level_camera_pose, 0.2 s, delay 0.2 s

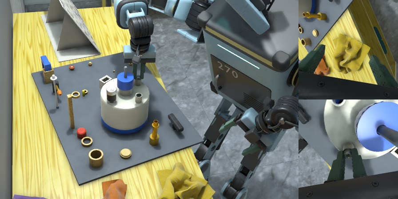R 13 904 1143, 0 100 0, -99 0 -11, 15. L 314 879 811, -46 85 26, 74 52 -42, 90. Base. Camera 1911, 4 67 74, 100 -6 0
R503726536500600500401500489015 L578720453454585526574552458090 B500500500

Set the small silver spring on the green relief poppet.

R503727536500600500401500489010
